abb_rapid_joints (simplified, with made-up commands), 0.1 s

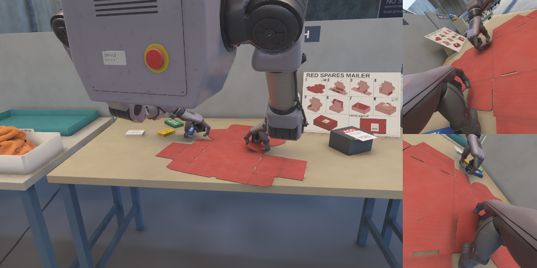R joints 33 1 46 -144 64 108, 596 -88 4, -1 -1 -100, 50 86 -1, 30, tips 16 16 108, 24 78 109, 5 44 74, -11 40 67, -27 37 60. L joints 34 12 40 -122 65 93, 609 191 21, 7 -12 -99, -49 86 -14, 29, tips 15 -16 109, 24 -77 110, 5 -44 74, -11 -40 66, -27 -37 59. Torso joints 505. Base. Camera -513 -313 520, 85 37 -37, 38 -92 -4
T_ROB_R: MoveAbsJ [33.0,1.1,45.6,-143.8,63.7,107.5], v10, fine, tool0;
T_ROB_R: g_MoveTo 29.9;
T_ROB_R: Set_thumb [16.0,16.0,107.9];
T_ROB_R: Set_index [23.8,78.0,109.3];
T_ROB_R: Set_middle [5.0,43.8,74.2];
T_ROB_R: Set_ring [-11.3,40.1,66.5];
T_ROB_R: Set_little [-27.0,37.5,60.0];
T_ROB_L: MoveAbsJ [34.2,12.4,39.5,-122.4,65.3,92.6], v10, fine, tool0;
T_ROB_L: g_MoveTo 29.1;
T_ROB_L: Set_thumb [15.3,-16.2,108.5];
T_ROB_L: Set_index [23.7,-77.1,109.9];
T_ROB_L: Set_middle [5.0,-43.5,74.4];
T_ROB_L: Set_ring [-11.3,-40.0,66.2];
T_ROB_L: Set_little [-27.0,-37.4,59.4];
Set_torso [504.6];
Set_base [0.0,0.0,0.0];

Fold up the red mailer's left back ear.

T_ROB_R: MoveAbsJ [32.6,1.2,44.7,-142.5,62.5,106.4], v60, fine, tool0;
T_ROB_R: g_MoveTo 28.8;
T_ROB_R: Set_thumb [14.3,16.0,108.9];
T_ROB_R: Set_index [23.8,74.0,109.3];
T_ROB_R: Set_middle [5.0,43.4,74.9];
T_ROB_R: Set_ring [-11.3,40.1,66.6];
T_ROB_R: Set_little [-27.0,37.5,60.1];
T_ROB_L: MoveAbsJ [36.8,12.0,31.9,-121.0,63.2,87.4], v400, fine, tool0;
T_ROB_L: g_MoveTo 29.6;
T_ROB_L: Set_thumb [15.2,-16.1,108.5];
T_ROB_L: Set_index [23.8,-77.4,110.5];
T_ROB_L: Set_middle [5.0,-43.5,74.5];
T_ROB_L: Set_ring [-11.4,-40.4,66.5];
T_ROB_L: Set_little [-27.1,-37.6,60.0];
